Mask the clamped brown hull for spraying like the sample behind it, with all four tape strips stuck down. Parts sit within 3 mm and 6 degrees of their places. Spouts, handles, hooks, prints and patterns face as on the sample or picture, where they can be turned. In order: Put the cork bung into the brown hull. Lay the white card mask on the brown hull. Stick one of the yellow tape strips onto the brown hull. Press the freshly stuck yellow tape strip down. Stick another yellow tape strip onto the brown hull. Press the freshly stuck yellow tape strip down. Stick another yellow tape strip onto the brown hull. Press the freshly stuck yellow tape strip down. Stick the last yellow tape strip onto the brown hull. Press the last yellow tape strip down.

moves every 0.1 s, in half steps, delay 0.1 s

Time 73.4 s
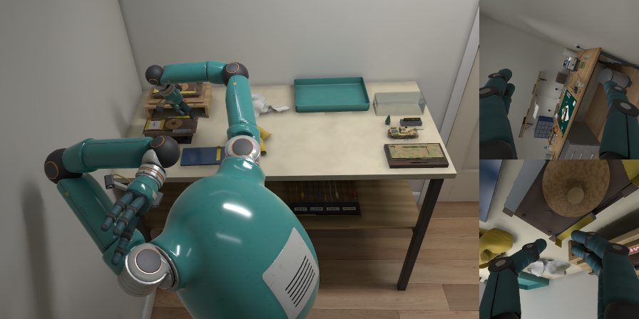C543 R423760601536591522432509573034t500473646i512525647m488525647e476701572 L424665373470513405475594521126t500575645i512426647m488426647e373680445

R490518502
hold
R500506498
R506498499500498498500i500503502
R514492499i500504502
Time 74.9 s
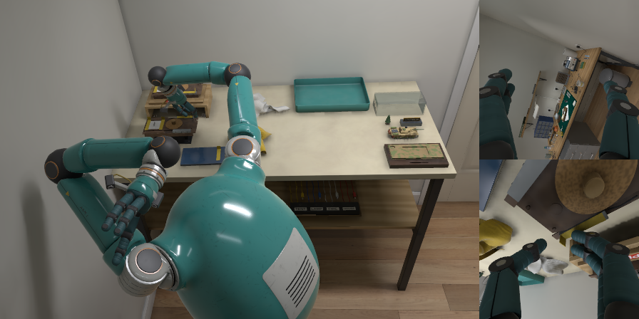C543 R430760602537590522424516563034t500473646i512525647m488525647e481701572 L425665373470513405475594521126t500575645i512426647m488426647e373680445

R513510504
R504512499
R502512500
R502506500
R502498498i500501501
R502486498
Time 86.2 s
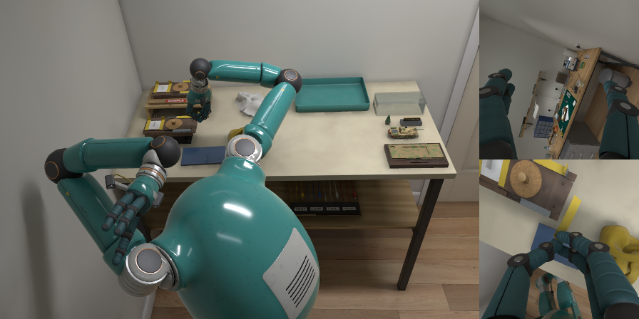C543 R439746576484597516580503560000t500496644i512504646m488503646e522704562 L425665373470513405475594521126t500575645i512426647m488426647e373680445

R485508509516426487500
R486508511516426487500
R488510510516426487500
R486508511516426487500
R484510511514426485500
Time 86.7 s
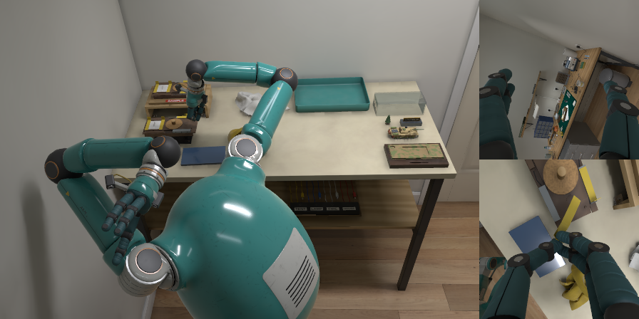C543 R435749579484597518523486596000t500496644i512504646m488503646e518703564 L425665373470513405475594521126t500575645i512426647m488426647e373680445

R484512511513426483500
R482512513513426483500
R482512513514428485500
R484512513512438488500
R488510510508454490500
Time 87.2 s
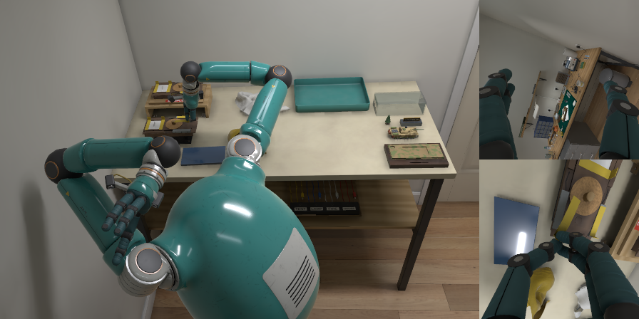C543 R431752582486597518461477589000t500496644i512504646m488503646e513702566 L425665373470513405475594521126t500575645i512426647m488426647e373680445

R493504505503474493500
hold
R500500500
hold
R500502498
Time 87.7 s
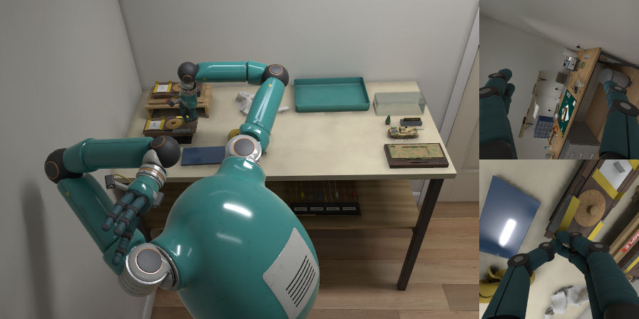C543 R429752583487597518446478581000t500496644i512504646m488503646e512701566 L425665373470513405475594521126t500575645i512426647m488426647e373680445

R502514498503502504500
R502526498505502505500
R502530500505502505500
R502526498
R502522500
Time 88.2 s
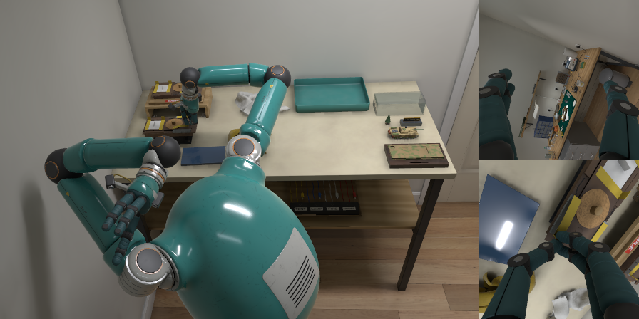C543 R430758583484596521448474581000t500496644i512504646m488503646e514702566 L425665373470513405475594521126t500575645i512426647m488426647e373680445

R502518500
R502514502
R502512500
R500512500
R500510500
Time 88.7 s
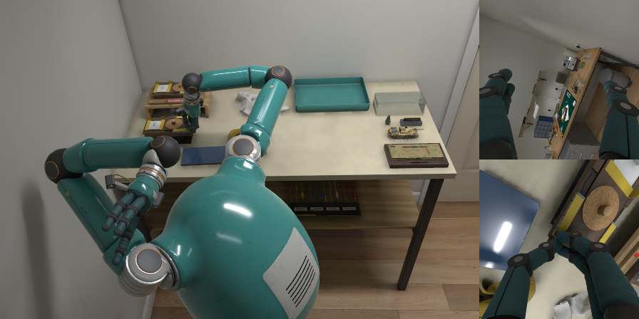C543 R430762583484596521448473581000t500496644i512504647m488503646e514703566 L425665373470513405475594521126t500575645i512426647m488426647e373679445

R500508500t500506497m500495498
Rt500507496i500493497m500494497
Rt500508496i500492496m500492497
Rt500509495i500490495m500491496
Rt500507497i500492497m500493497
Rt500502499i500498499m500498499
R502502500t500499500i500501500m500501500
Rt500498500i500503500m500503500
Rt500496500i500503500m500504500
Rt500495500i500504500m500504500
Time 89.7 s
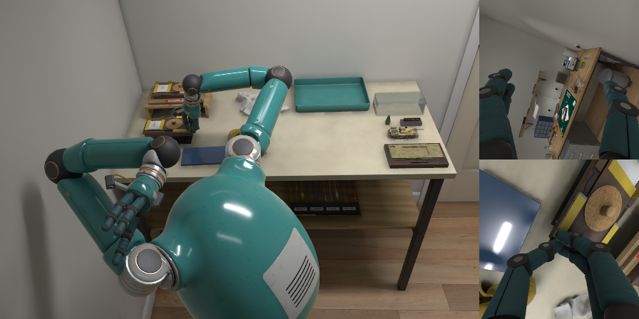C543 R430763583484596521448473581000t500496643i512506646m488505646e515703566 L425665373470513405475594521126t500575645i512426647m488426647e373680445

R500502500t500488502i500509500m500508500
Rt500489502i500509500m500507500
Rt500493502i500508500
Ri500502500m500503501
hold
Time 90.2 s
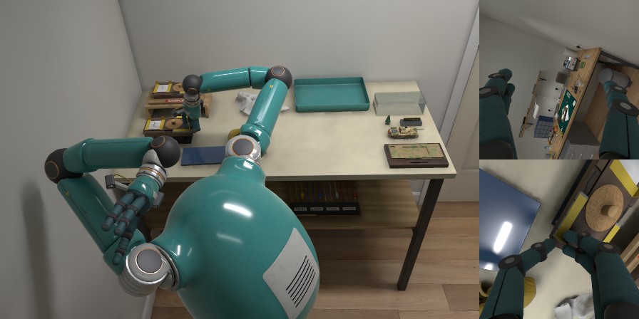C543 R430763583484596521448474581012t500485645i512516646m488513646e514703566 L425665373470513405475594521126t500575645i512426647m488426647e373680445

hold
R500494500t500491500i500508500m500510500
R498488500501498496500t500489500i500510500m500511500
R493480495502494475500
R486478488501490449500e397476527
R479484484501484427500e348466526
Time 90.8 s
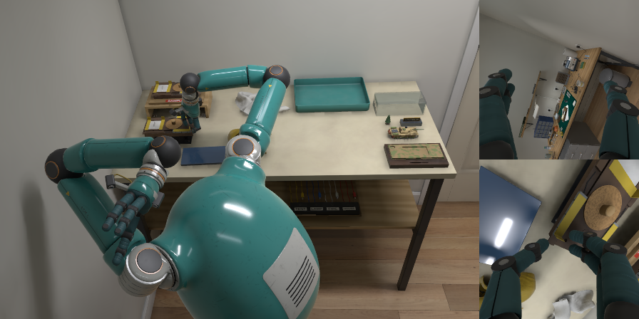C543 R430760582495598521443480579032t500475646i512524646m488524647e504700569 L425665373470513405475594521126t500575645i512426647m488426647e373680445

R473490485500482421500
R466502490498488447500
R463512497
R474518501502500498500
R486518501
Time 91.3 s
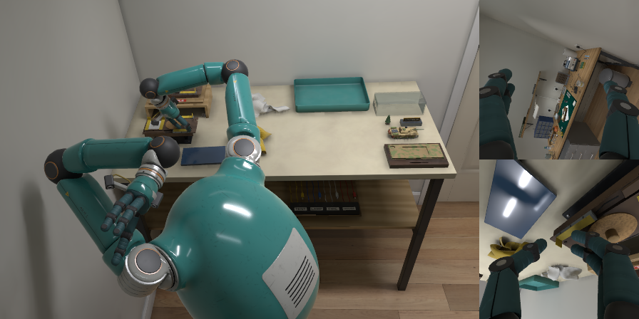C543 R422760580536591522432509573034t500474646i512525646m488525647e475697570 L425665373470513405475594521126t500575645i512426647m488426647e373680445

R494512501
hold
R506500499498498498500i500503502
R512492498
R522492500498496498500i500503502
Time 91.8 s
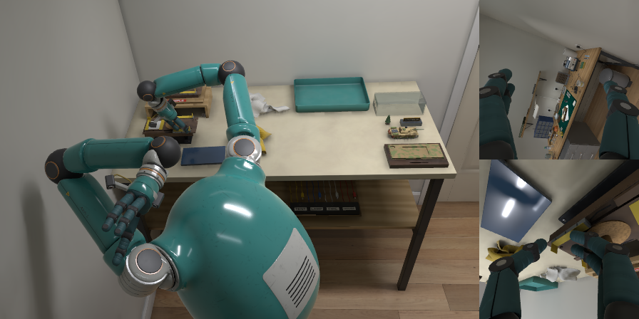C543 R422760580536590523432509573034t500474646i512525646m488525647e475697570 L425665373470513405475594521126t500575645i512426647m488426647e373680445

R527498501497496496500i500501501
R518508501i500499500
R506514499
Ri500499499
R502510498498498498500i500499500
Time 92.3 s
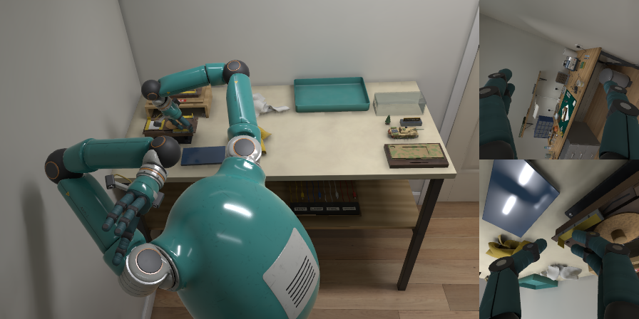C543 R426760580537590523431510572035t500474646i512526647m488525647e479697571 L425665373470513405475594521126t500575645i512426647m488426647e373680445

R506502501495494497500
R513494502493488495500
R521494504491480494500
R524498508491474494500
R515506505493482495500
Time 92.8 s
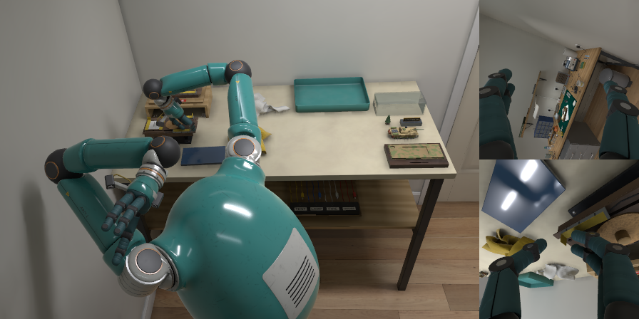C543 R429759581537590522424516563034t500474646i512525647m488525647e483698571 L425665373470513405475594521126t500575645i512426647m488426647e373680445

R504512501
R500510500
hold
R502500498i500502501
R502488498
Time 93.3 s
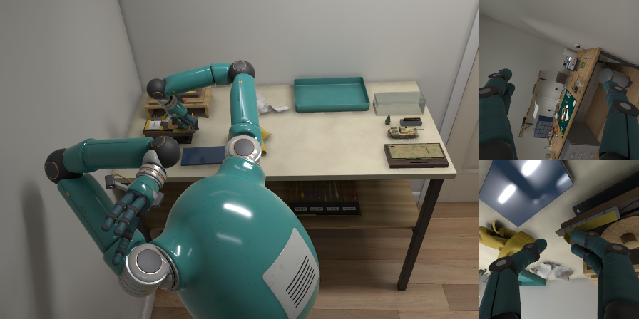C543 R430760581537590522421518558034t500474646i512524646m488525647e483698571 L425665373470513405475594521126t500575645i512426647m488426647e373680445

R500474500
R500464500
R500464500e503486495
R500468500e503486495
R500480500
